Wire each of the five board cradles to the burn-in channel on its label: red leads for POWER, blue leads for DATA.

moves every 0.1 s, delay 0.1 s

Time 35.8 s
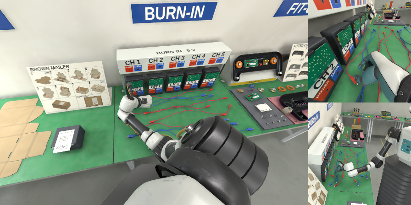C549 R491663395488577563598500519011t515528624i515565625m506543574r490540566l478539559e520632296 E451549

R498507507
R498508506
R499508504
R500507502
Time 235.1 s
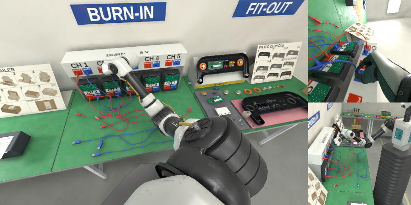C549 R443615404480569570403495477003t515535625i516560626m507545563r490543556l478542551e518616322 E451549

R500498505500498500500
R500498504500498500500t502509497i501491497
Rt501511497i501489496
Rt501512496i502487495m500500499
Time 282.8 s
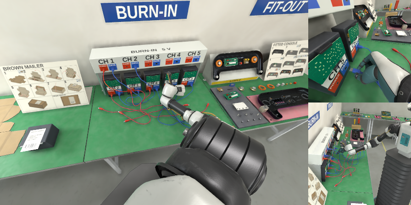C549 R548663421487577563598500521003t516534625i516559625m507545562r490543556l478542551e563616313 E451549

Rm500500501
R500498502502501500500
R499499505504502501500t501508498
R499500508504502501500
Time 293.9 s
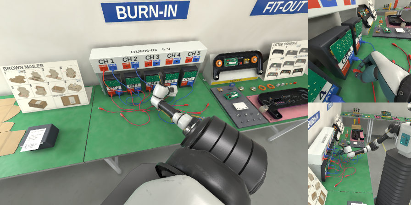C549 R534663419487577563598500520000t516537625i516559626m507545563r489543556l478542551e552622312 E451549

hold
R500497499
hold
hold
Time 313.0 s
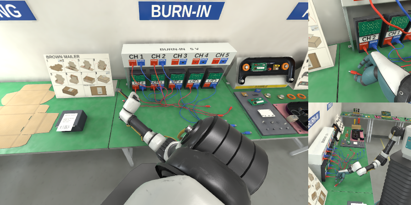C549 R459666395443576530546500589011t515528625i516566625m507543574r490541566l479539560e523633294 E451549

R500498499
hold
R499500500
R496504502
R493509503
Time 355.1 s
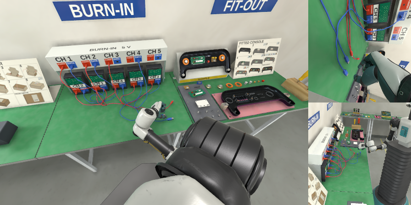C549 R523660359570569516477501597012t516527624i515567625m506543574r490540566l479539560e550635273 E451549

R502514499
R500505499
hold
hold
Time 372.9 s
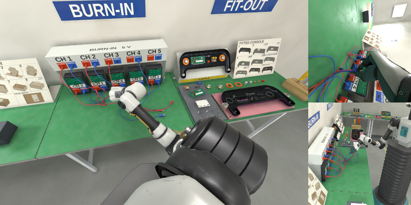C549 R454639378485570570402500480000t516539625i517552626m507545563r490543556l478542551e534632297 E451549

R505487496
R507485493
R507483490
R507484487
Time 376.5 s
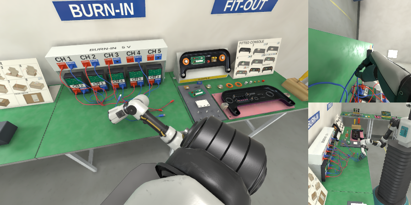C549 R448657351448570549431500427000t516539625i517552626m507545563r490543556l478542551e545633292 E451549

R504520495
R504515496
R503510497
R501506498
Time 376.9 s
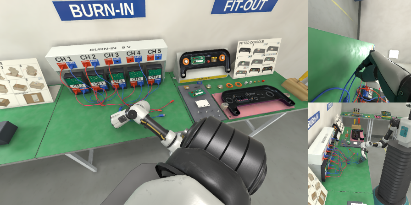C549 R450664350448570549431500427000t516539625i517552626m507545563r490543556l478542551e546634290 E451549

hold
hold
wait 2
R500501499t501516494i502485494
R500505499t501518493i503483493m500500501
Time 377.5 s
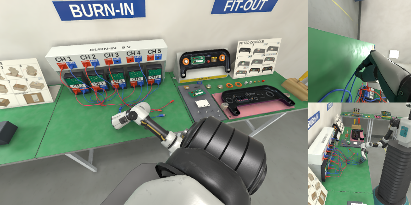C549 R450666349448570549431500427000t516539625i517552626m507545563r490543556l478542551e546634289 E451549

R500507499t500511496i501490496m500499503r499499502l500499501
R499507499t500496499i500506500m500498507r500498506l501498505
R498505498t500486500i499516500m500499509l500499505
R497503497t500485500i499518500m500499507l500499504
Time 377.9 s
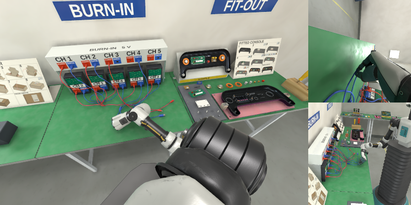C549 R450669349448570549431500427000t515537624i516554626m507543568r490541560l479540554e545634288 E451549

R497500496500500500500t500489500i499513500m500500504r500500502
R497499496t500496500i499504500r500500502l500500502
R497496496r500500502l501500502
R497493496r500500502
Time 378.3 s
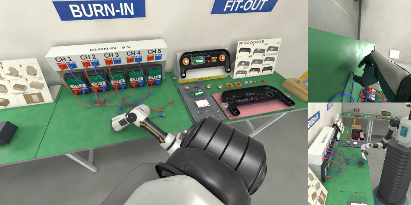C549 R449669348448570549431500427017t515524624i515569626m507543574r490541563l478540558e544635287 E451549

R497488497r500500502l501500501
R497485497l500500501
R498484498r500499501
R499485499
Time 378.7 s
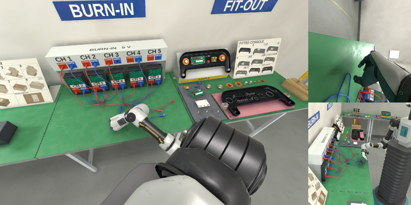C549 R448665347448570549431500427016t515524624i515569626m507543574r490541565l479539559e544635287 E451549

hold
R500495499
hold
hold
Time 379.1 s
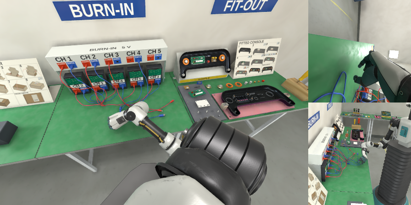C549 R448662347448570549431500427016t515525624i515569626m507543574r490540566l479539559e544634287 E451549

hold
hold
hold
R499500500
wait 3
R499498502500503500500t500503499i500497499
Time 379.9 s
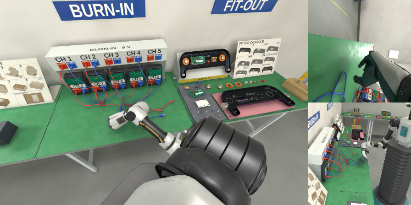C549 R448662347448570549431500427016t515525624i515569626m507543574r490540566l479539559e544634288 E451549

R499497506500506500500t500508498i501491498m500500499r500500499l500500499
R498496511500510500500t500503500i500497500m500501500r499500500l501500500
R498496513500514500500t501506499i501494499m500500499r500501499l500500499
R498497514500516500500t500496501i500503501m500500501r500500501l500500501
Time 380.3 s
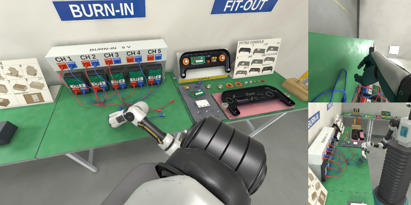C549 R448662351455570555423500436008t515530623i516563625m507543573r490540565l479539559e541635286 E451549

R498497514501517500500t499497501i499503501r500500501
R498497515501518500500t499497501i499504501
R497498515500519500500
R497499515500519500500
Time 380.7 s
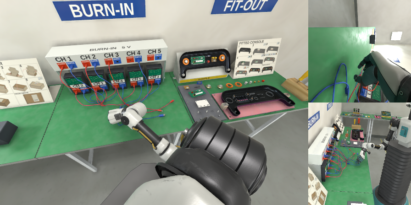C549 R448661358469570564410500457012t515527624i515566626m507543574r490540566l478539560e535637281 E451549

R497500515501518500500
R498501515501518500500
R498501516501518500500
R497502516500516500500
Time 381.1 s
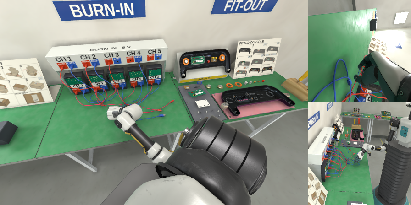C549 R448662365486570570402500480012t515527624i515566626m507543574r490540566l478539560e527637277 E451549

R497502515500513500500
R498502513500508500500
R500502510
R501501506
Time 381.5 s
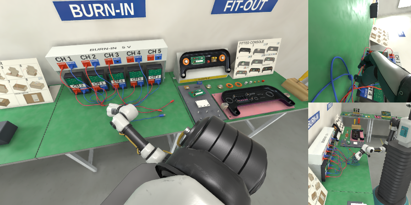C549 R447663370494570571400499492012t515527624i515566626m507543574r490540566l478539560e523637279 E451549

hold
hold
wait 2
R495500510501503499500
R491501520501506499500
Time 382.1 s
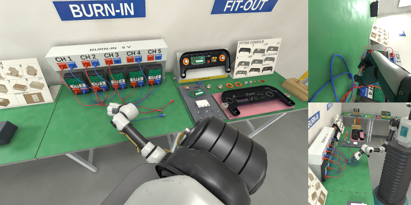C549 R448664371494570571400500493012t515527624i515566626m507543574r490540566l478539560e522636280 E451549

R492504522
R496506517500502500500
R500506510
R502504505
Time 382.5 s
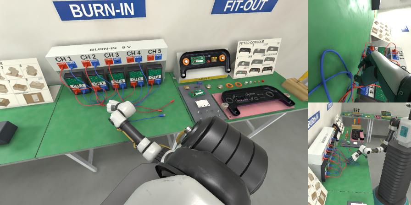C549 R445666379499570572400500498012t515527624i515566626m507543574r490540566l478539560e519635285 E451549

R504504500
R507503499
R508503499
R507503499
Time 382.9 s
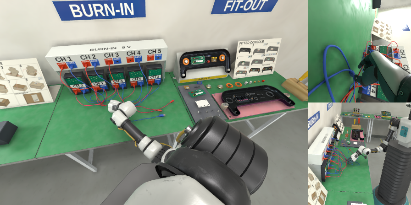C549 R447668380499569572400500498012t515528624i515566626m507543574r490540566l478539560e521635286 E451549

R505504499
R504505499t500506500i500495500
R503506499
R501505499t500505500i500494500
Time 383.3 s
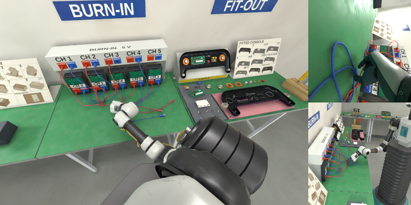C549 R449671380499569572400500498008t515531624i515564626m507543574r490540566l478539560e522635286 E451549

Rt500504500i501494500
R499500499t500504500i501494500
Rt500502500i501494500
Rt501507498i501492497r500500499l501500499
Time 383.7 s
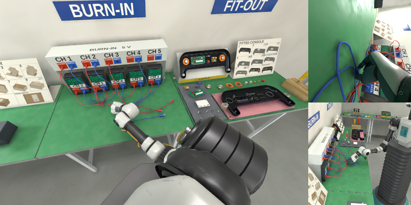C549 R449672380499569572400500498002t515534625i516558626m507543574r490540566l478539560e522635286 E451549

Rt501515496i502485495m500500497r500500497l500500497
Rt502520493i503480492l501500497
Rm500500497r500500497
Rm500500497r500500497l501501498
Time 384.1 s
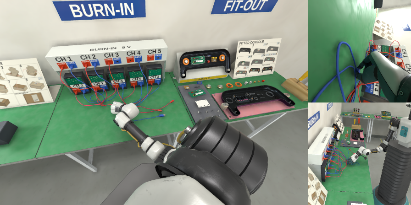C549 R449672380499569572400500498000t514535625i516557626m507543571r490540563l479540557e522635286 E451549

R498497499500500499500m500500497l500500498
R495494498500500497500m500500497r500500497l500500498
R492493496500500493500m500500497l500500498
R490492495501501487500m500500497r500501497l500501498
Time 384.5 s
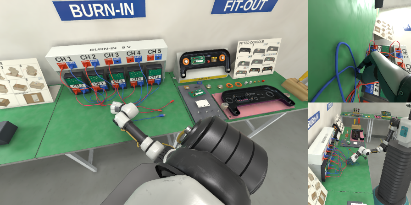C549 R448671380500569572400503498000t514536625i516557626m507544568r490540560l479540554e519635285 E451549

R490493494501501483500
R490494494500501481500m500500497r500501498l500501498
R491496494500500481500
R491496494500500481500
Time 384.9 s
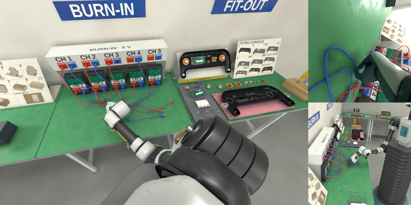C549 R445669378517567572403525499000t514536625i516557626m507544564r490541557l478541552e507632285 E451549

R492497494500501481500m500501499r499501499l500501499
R492497494500501481500
R492498494500501481500
R492498493500500481500r500502499
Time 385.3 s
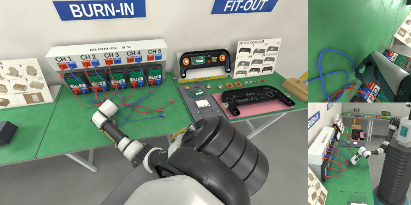C549 R443669376534561572413550499000t514536625i516557626m507545563r490542556l478542551e496628285 E451549

R492499493500500481500
R492500493500501481500
R492500493501501482500
R491501493501500481500
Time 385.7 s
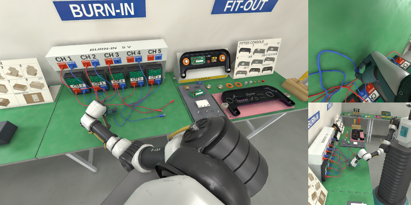C549 R440669374549550572429570500000t514536625i516557626m507545563r490543556l478542551e486621287 E451549

R492503494500500484500
R492503495500500488500
R495503496500501493500
R497501497500500497500
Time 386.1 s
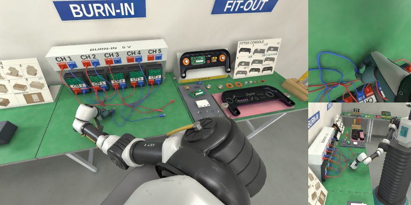C549 R438670372558538572445583500000t514536625i516557626m507545563r490543556l478542551e479614291 E451549

R500499498500500499500
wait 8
R501499499
R501501499
R501503499
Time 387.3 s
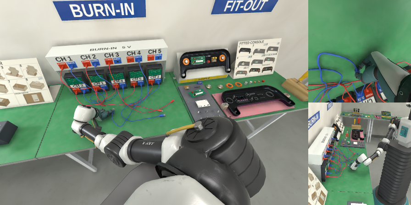C549 R437670372559537572446584501000t514535625i516556626m507545563r490543556l478542551e478614291 E451549

R500498499
R501497499
hold
hold
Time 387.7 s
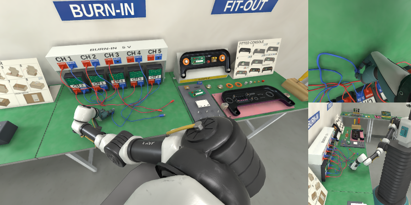C549 R437670372559537572446584500001t514535625i516556626m507545563r490543556l478542551e478614291 E451549

hold
hold
R500498498t502514496i502488496
Rt501504499i501496499
R500497499t500499500i500501500
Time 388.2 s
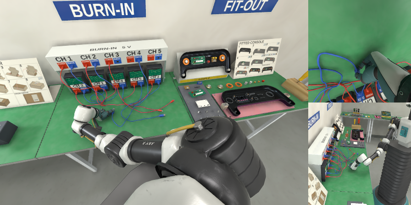C549 R437670372559537572446584501001t514534625i516557626m507545563r490543556l478542551e479614291 E451549

Rt500496500i499503500
Rt500495499i499506499m500500501
Rt501496499i499507499m500498504r500499502l500500503
Rt501498500i499508500m500499507r500498506l500499504
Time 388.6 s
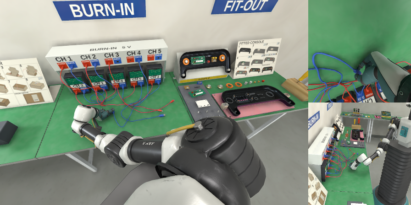C549 R437670372559537572446584501007t514529624i516558625m507544565r490543556l478542552e478614291 E451549

R500500498t501500500i499508500m499500505r500498504l501497506
Rt500502500i498508501m499500503r500498506l501498503
R498500498i498508501m500500502r500499505l500500502
R496500498t500498500i498513501m500500502l500500502
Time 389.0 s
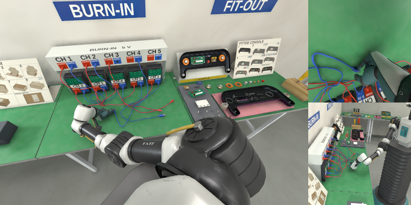C549 R437669372559537572446584500007t515530624i516560624m506543570r490540564l478540557e478614291 E451549

R493499498i498514501m500500502r500500502
R492498497i498514501m500500502
R491497495i498513501m500500502l501500501
R492496493500500501500m500500502
